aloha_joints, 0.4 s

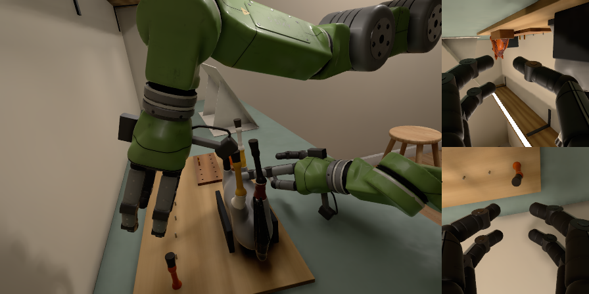R joints -16 58 17 32 133 109 87, 757 -61 148, 33 -12 -94, 32 95 -1, 33, tips 18 -24 147, 18 24 147, -18 24 147, -18 -24 147. L joints -29 7 -5 102 73 -56 -137, 492 -208 78, 35 -91 -22, 94 35 8, 21, tips 18 4 145, 18 -33 147, -18 -33 146, -18 108 124. Torso joints 663. Base. Camera 733 260 359, -24 -89 -38, -94 31 -12
[-0.503, 0.123, -0.085, 1.774, 1.269, -0.969, -2.400, 0.17, 0.018, 0.004, 0.145, 0.018, -0.033, 0.147, -0.018, -0.033, 0.146, -0.018, 0.108, 0.124, -0.271, 1.011, 0.297, 0.552, 2.328, 1.906, 1.518, 0.26, 0.018, -0.024, 0.147, 0.018, 0.024, 0.147, -0.018, 0.024, 0.147, -0.018, -0.024, 0.147, 0.663, 0.000, 0.000, 0.000]

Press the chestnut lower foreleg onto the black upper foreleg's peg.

[-0.494, 0.131, -0.096, 1.745, 1.307, -0.981, -2.365, 0.17, 0.018, 0.005, 0.145, 0.018, -0.033, 0.147, -0.018, -0.033, 0.147, -0.018, 0.106, 0.126, -0.273, 1.056, 0.096, 0.514, 2.450, 1.634, 1.687, 0.26, 0.018, -0.024, 0.147, 0.018, 0.025, 0.147, -0.018, 0.024, 0.147, -0.018, -0.024, 0.147, 0.662, 0.000, 0.000, 0.000]
